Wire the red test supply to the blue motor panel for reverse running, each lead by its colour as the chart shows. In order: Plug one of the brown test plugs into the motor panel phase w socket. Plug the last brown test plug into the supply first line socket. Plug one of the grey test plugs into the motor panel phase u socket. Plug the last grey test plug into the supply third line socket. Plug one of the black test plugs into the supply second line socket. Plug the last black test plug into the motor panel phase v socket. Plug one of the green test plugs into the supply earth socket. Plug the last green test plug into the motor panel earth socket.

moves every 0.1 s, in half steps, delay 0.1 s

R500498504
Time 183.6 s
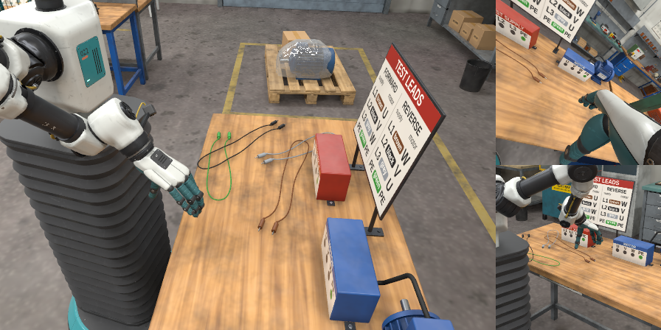C538 R460644404500600500596500472096t515488623i521606624m504606625r487607622l472604602e392542369

hold
Ri501500500r500489501l500498501
Ri502500500m501500500r500458494l502476507
Rm502500500r502437467l506446496
Rm502500500r503451448l507440468
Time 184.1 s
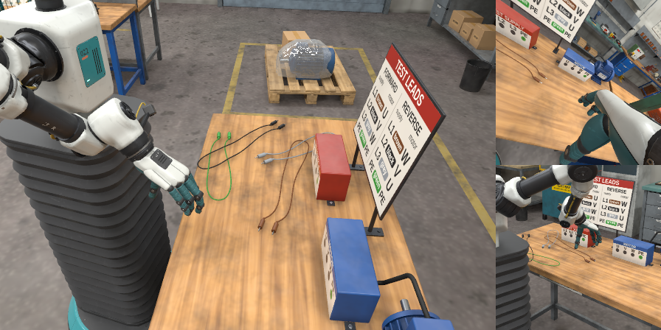C538 R460644405500600500596500472096t515488623i523605624m505606625r488560612l474574609e392542369

Ri501500500l505464455
Rl501491466
Rl500501485
Rr500501495
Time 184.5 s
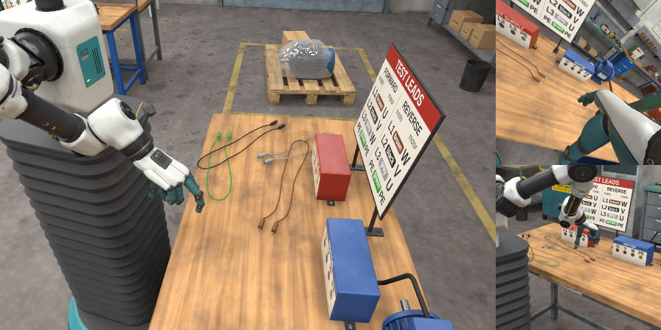C538 R460644405500600500596500472096t515488623i524605624m506606625r490539570l479539562e392542369

R502496502l500500497
R502496498
R504492492498500498500
R506490486496502496500
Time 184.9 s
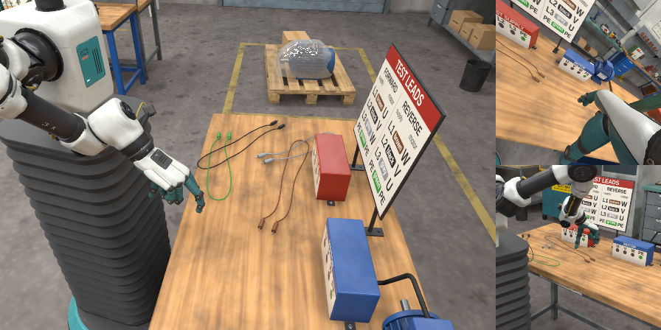C538 R460643404500600500596500472096t515488623i524605624m506606625r490540566l478539559e391543368

R508484478494502494500
R510482472494504494500
R510478464492504492500
R510478458490504492500
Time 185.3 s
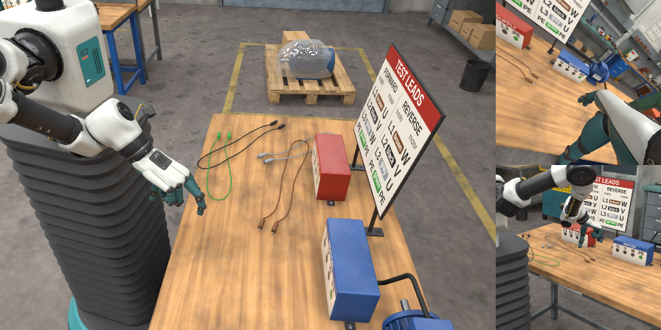C538 R462641398504600496595495470096t515488623i524605624m506606625r490540566l478539559e386546366

R510476450490506492500
R508476446490506492500
R504476442490508492500
R502476438488508494500
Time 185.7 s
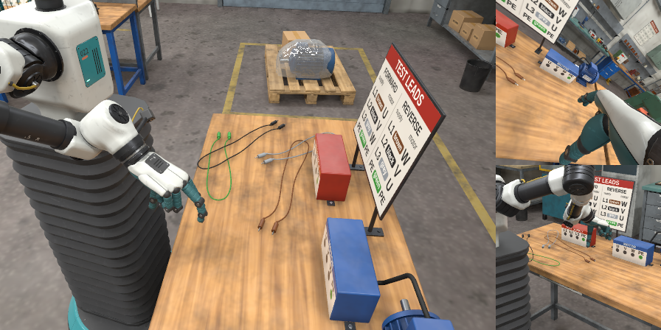C538 R464637388509599490594488467096t515488623i524605624m506606625r490540566l478539559e376553362

R498478436488508496500
R494482436488508498500
R490488438490508498500
R488494440492508500500
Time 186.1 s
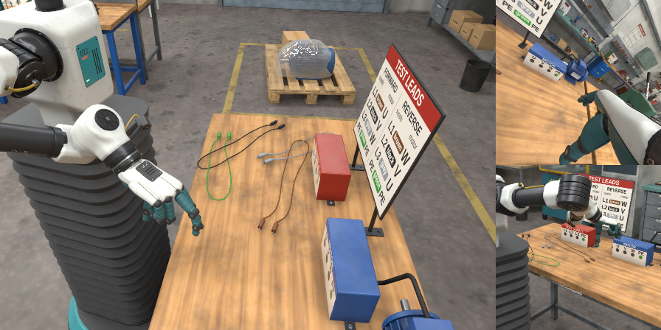C538 R463633375510598482592484463096t515488623i524605624m506606625r490540566l478539559e365565358

R486500444494506502500
R484508450496504504500
R484514458498502506500
R484522468500500508500
